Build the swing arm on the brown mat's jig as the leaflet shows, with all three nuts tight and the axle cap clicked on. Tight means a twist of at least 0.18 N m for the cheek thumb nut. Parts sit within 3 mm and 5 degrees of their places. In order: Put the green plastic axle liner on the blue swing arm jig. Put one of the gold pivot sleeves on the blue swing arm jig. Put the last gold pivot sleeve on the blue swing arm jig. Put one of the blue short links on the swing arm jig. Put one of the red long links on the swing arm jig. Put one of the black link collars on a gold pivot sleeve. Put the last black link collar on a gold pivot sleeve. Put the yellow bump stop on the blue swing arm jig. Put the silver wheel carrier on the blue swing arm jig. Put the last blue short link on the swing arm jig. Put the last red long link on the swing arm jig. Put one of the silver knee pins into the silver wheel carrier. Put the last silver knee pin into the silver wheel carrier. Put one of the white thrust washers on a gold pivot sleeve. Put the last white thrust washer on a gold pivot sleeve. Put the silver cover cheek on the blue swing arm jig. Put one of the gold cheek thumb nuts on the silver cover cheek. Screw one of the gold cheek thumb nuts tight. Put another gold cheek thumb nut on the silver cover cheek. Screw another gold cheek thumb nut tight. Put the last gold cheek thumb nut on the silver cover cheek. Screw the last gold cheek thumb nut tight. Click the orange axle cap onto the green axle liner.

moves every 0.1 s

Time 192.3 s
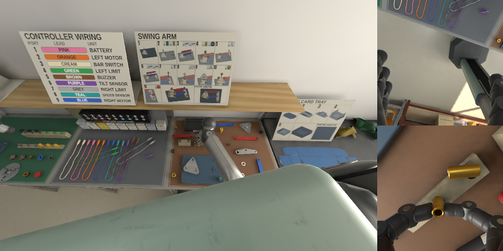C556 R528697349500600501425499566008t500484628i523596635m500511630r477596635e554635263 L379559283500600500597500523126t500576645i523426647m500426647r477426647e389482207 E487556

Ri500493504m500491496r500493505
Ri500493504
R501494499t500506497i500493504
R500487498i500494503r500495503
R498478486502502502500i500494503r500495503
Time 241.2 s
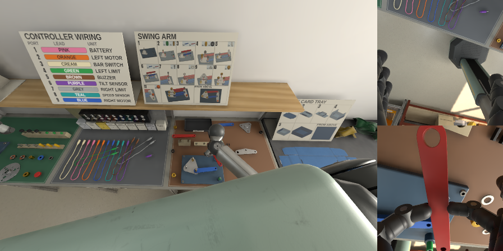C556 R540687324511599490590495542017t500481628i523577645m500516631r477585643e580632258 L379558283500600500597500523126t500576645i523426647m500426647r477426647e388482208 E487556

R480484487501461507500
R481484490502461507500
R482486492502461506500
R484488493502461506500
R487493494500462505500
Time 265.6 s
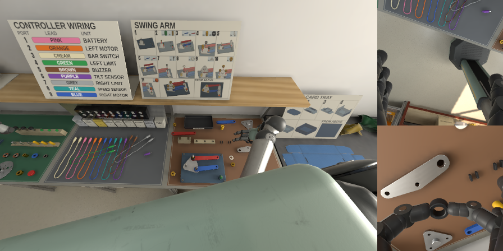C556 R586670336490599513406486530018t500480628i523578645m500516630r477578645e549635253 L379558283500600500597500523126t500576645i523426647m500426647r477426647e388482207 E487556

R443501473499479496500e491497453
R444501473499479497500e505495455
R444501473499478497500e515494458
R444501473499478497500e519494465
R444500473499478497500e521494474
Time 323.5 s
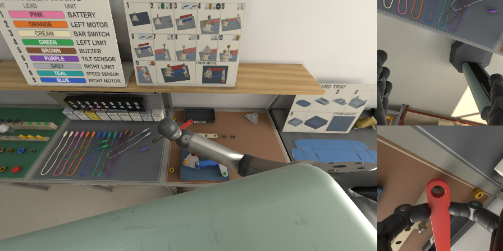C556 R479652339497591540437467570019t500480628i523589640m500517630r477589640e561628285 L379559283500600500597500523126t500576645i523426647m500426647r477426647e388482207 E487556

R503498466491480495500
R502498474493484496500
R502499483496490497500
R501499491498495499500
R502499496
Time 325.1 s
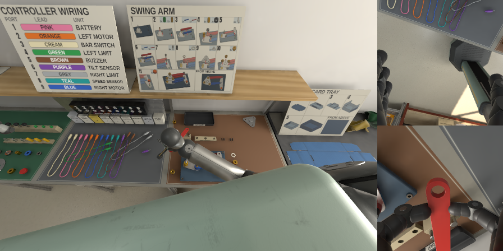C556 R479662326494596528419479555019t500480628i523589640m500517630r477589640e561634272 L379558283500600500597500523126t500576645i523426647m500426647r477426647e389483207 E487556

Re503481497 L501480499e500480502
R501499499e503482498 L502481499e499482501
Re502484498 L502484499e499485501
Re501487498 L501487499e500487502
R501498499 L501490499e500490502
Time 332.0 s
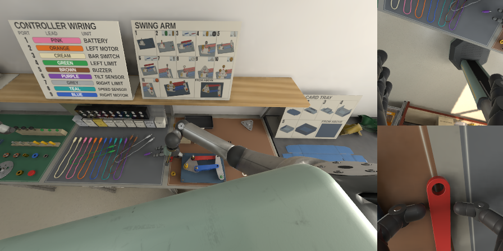C556 R473692323486599503402485514032t500474629i523602630m500524630r477602630e552624295 L379559283500600500597500523126t500576645i523426647m500426647r477426647e389482207 E487556

Re510481530
Re508480529
R501501499e506478528
R501499499e504480523
R501494499e502488513
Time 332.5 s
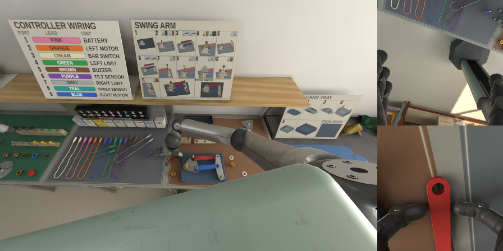C556 R473691323486599503402485514032t500474630i523602630m500524630r477602630e556613309 L379559283500600500597500523126t500576645i523426647m500426647r477426647e389482207 E487556

R503491502498500499500e497491509
R505490510495500496500t500501500e489484515
R506493519494500494500t500501499e480476521
R504498525496500492500e473472522
R502502525500500492500e471475517
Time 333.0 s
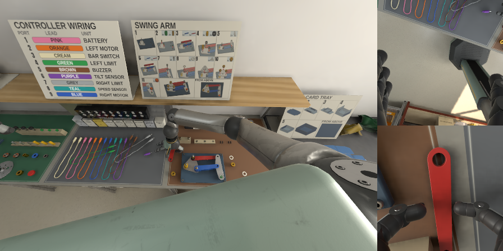C556 R475689332496600496401496515031t500474629i523602630m500524630r477602630e549603318 L379559283500600500597500523126t500576645i523426647m500426647r477426647e389482207 E487556

R500502517503500494500e478482510
R501501508504500496500e487491504
Re494496502
hold
hold
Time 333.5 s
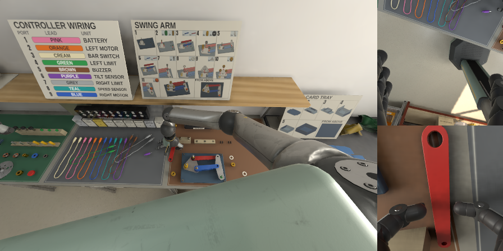C556 R475690335501600500401501515031t500475629i523602630m500524630r477602630e543598321 L379558282500600500597500523126t500576645i523426647m500426647r477426647e389482207 E487556

R500502500501500500500
R499505501
R500507500
R501505499
R502503499
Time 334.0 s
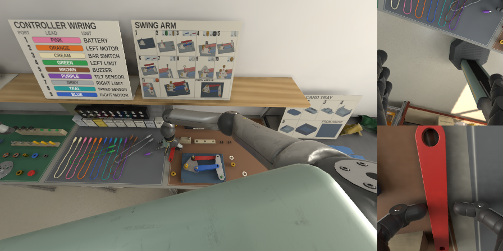C556 R475692336501600501401501515031t500475629i523602630m500524630r477602630e542599320 L379559283500600500597500523126t500576645i523426647m500426647r477426647e389482207 E487556

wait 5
R501499499
hold
R501499499
hold
hold
R501499499t500503500m500497501
Rt500505500m500496501
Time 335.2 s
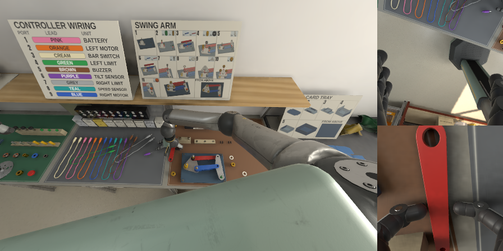C556 R475692336501600501401501515029t500476629i523602630m500522631r477602630e542599320 L379559283500600500597500523126t500576645i523426647m500426647r477426647e389482207 E487556

R501499499m500495500
Rt500504500m500495500
Rm500495500
Rt500503500m500495500
Rt500501498i500499500m500495497
Rt500507495i500496503m500486492r500496503
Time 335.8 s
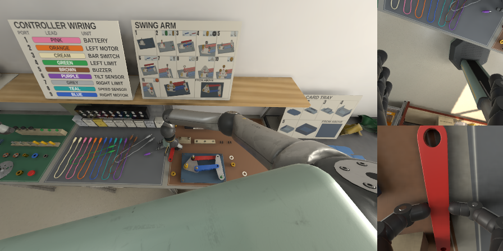C556 R474692336501600501401501515020t500479630i523602630m500517631r477602630e542599320 L379559283500600500597500523126t500576645i523426647m500426647r477426647e389482207 E487556

Rt500513491i500494505m500478485r500494505
Rt500514491i500494505m500478485r500494505
R502499499500501500500t500516492i500494505m500476485r500494505
Ri500494505r500494505
Rt500515492i500494505r500494505
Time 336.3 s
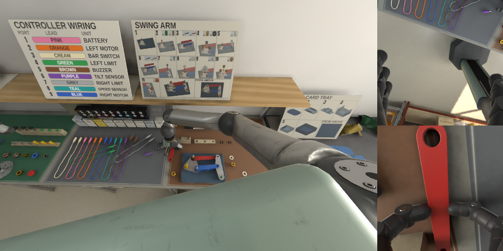C556 R474692336500600501401500516017t500481628i523598633m500516630r477598634e543599320 L379559283500600500597500523126t500576645i523426647m500426647r477426647e389482207 E487556

Ri500494505r500494505
Ri500494505m500475484r500493505
Ri500493505r500492506
hold
Ri500493505m500475483
R503500499
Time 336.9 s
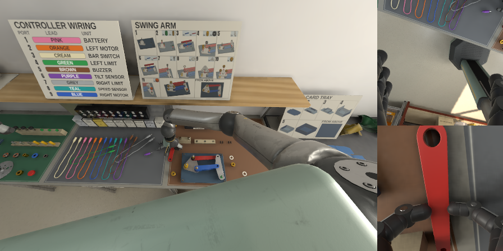C556 R474692336499600501401499516017t500481628i523595636m500516631r477594636e543599320 L379559283500600500597500523126t500576645i523426647m500426647r477426647e389482207 E487556

R503499499
R502499499
R502498499
R502497499
R502496500e495492504
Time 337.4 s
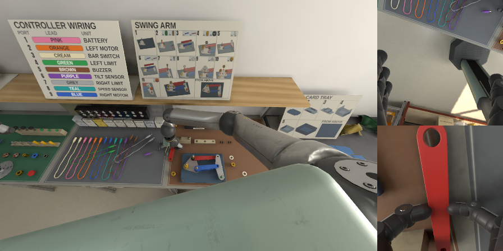C556 R474691336500600501401500516017t500481628i523591639m500516631r477591639e543599320 L379559283500600500597500523126t500576645i523426647m500426647r477426647e389482207 E487556

R501495500e495490506
R501494499500499500500e497492505
R501493498501499501500e501493505
R499491499503498502500e506493505
R498488499505497505500
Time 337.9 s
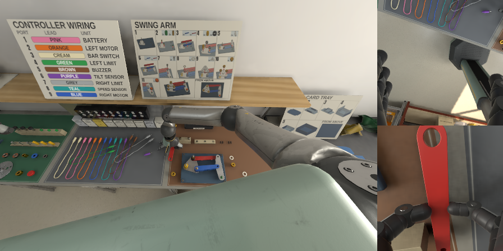C556 R474688335498600504401498513017t500481628i523589640m500516631r477589640e545595323 L379558282500600500597500523126t500576645i523426647m500426647r477426647e389482206 E487556

R502492495506496506500
R503492496507495507500
R502492497508494507500
R502492496509493508500
R502491495510493508500
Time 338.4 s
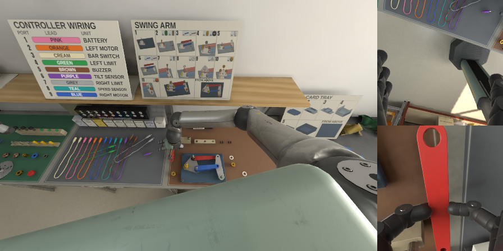C556 R475684334484597518401483501017t500481628i523589640m500516631r477589640e557595324 L379559283500600500597500523126t500576645i523426647m500426647r477426647e389482207 E487556

R502490495510494508500
R503490495510495508500
R504490494509497507500
R507489492509501507500
R511487490508506508500
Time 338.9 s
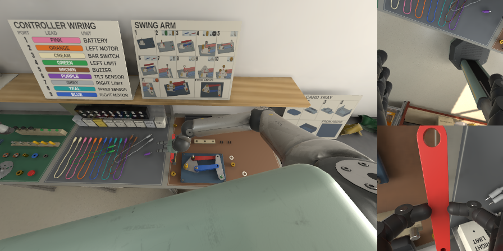C556 R476678331470589534405471493017t500481628i523589640m500516631r477589640e571596323 L379558283500600500597500523126t500576645i523426647m500426647r477426647e389482207 E487556

R517485487506513508500
R521482484505520509500
R524480482504524510500e523508487
R525480482503525511500
R526480484502524510500
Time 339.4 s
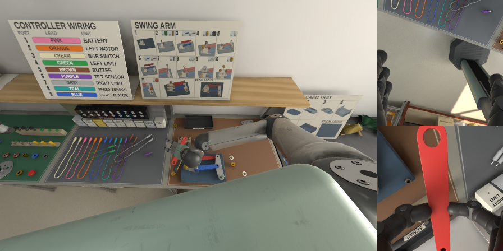C556 R488668323472581552416453527017t500481628i523589640m500516631r477589640e584599316 L379559283500600500597500523126t500576645i523426647m500426647r477426647e389482207 E487556

R526481486501523509500
R525482489500521506500
R524483493499519503500e524529455
R525485496497517500500e520527451
R524485499496516499500e513525452
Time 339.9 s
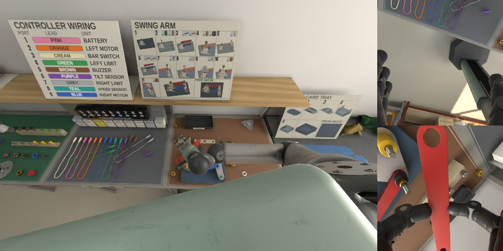C556 R502659319487581557435450557017t500481628i523589640m500516631r477589640e597612295 L379559283500600500597500523126t500576645i523426647m500426647r477426647e388482207 E487556

R522489500495514499500e506522456
R520493501495513499500e502518462
R518497500493512500500e499515463
R515501500491511502500
R513505500490511503500
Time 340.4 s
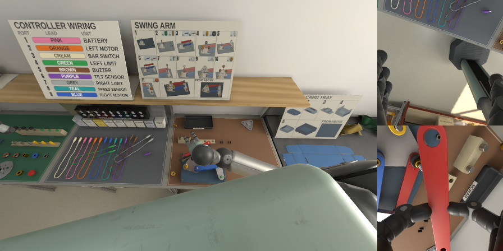C556 R512658319498589545451460577017t500481628i523589640m500516631r477589640e599623270 L379559283500600500597500523126t500576645i523426647m500426647r477426647e388482208 E487556

R512508500489511503500
R511509500489510503500
R511509500490510503500
R510508500491509502500
R507506500493507502500t500514493i500499501m500475482
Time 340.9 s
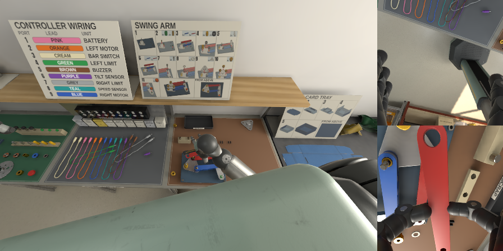C556 R518663319499596526469475592017t500481628i523589640m500516631r477589640e587631250 L379559283500600500597500523126t500576645i523426647m500426647r477426647e388482208 E487556

R505504499495505501500
R504502499497502500500
R503500500499501500500
hold
hold
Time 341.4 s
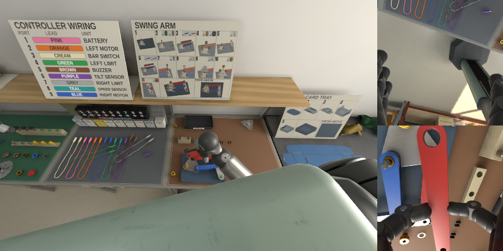C556 R519664319500597522472478594017t500481629i523587641m500516631r477589640e583632246 L379559283500600500597500523126t500576645i523426647m500426647r477426647e388482208 E487556

hold
R500500499 L501498499
Re500495498 L501494499e500495501
R501500499e500489496 L502489499e499490501
Re501484496 L502485499e499486501
Re502483497 L502484498e499484501
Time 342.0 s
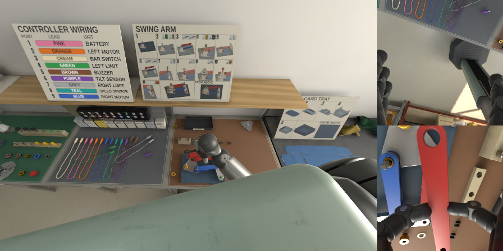C556 R519668319500597522472478594017t500481629i523587641m500516631r477589640e583632245 L379558283500600500597500523126t500576645i523426647m500426647r477426647e388482208 E487556

R501499499e502484497 L501484499e500485501
Re501487498 L501487499e500487501
R501499499 L501491499e500491501
hold
hold
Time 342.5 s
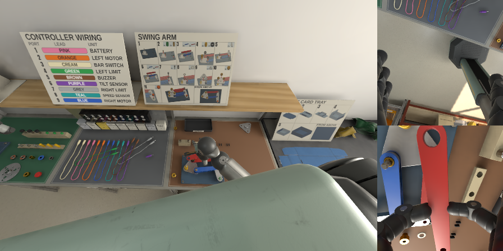C556 R519674319500597523472478594017t500481629i523587641m500516631r477589640e584631244 L379559283500600500597500523126t500576645i523426647m500426647r477426647e388482208 E487556

L502499499
hold
hold
R501499499499501501500
R502500499497502501500
R504502500494503501500
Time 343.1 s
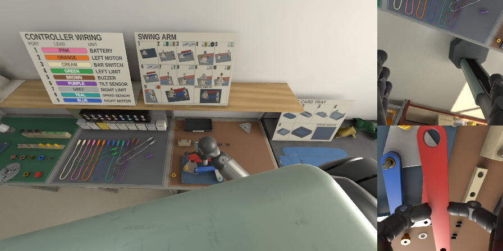C556 R519674319499598521474480594017t500481629i523587641m500516631r477589640e582632243 L379559283500600500597500523126t500576645i523426647m500426647r477426647e388482208 E487556

R506504500491505501500
R508507500489508500500
R510509500489510500500
R512510499490510500500
R511509498492509500500
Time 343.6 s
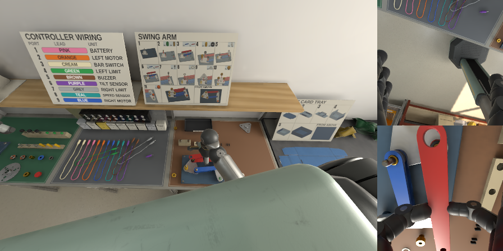C556 R523678319500600502488498599017t500481629i523587641m500516631r477589640e568634240 L379559283500600500597500523126t500576645i523426647m500426647r477426647e389482208 E487556

R509506499494507500500
R506504500497504500500
R503502500499502500500
R502500499
hold
